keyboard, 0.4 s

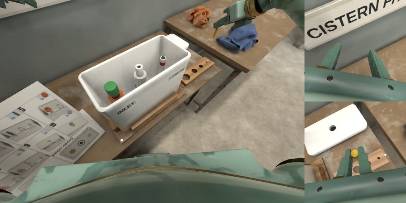R 286 229 498, -25 71 66, 93 -3 38, 13. L -429 133 443, -27 57 77, 95 31 10, 56. Base. Camera 503, 0 88 47, 100 0 0

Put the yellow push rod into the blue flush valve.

R> a74 r37 s51 k1 q14 x12
